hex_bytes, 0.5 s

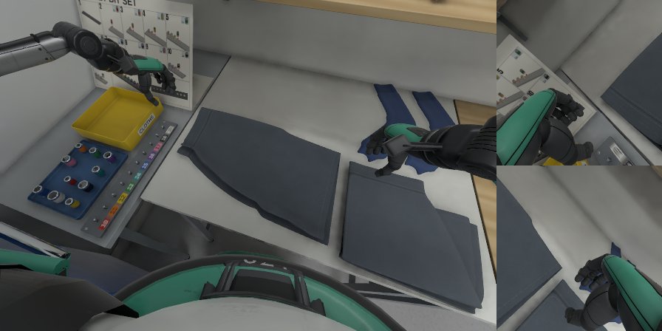R 293 400 243, 0 100 -1, 5 1 100, 44, tips 15 17 124, 21 76 126, 4 77 125, -13 77 122, -28 79 109. L -254 400 471, 0 100 -1, -55 -1 -84, 44, tips 15 -17 124, 21 -77 125, 4 -77 125, -13 -77 122, -28 -79 109. Base. Head 8 55. Camera 1320, -1 86 50, 100 1 0

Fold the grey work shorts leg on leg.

A598618178017FB6568E78008008008008008008007F28008007F180080080080086479D8327FF7FC9689148057DB7FA80080080080080080080080F800800800800800800800800800
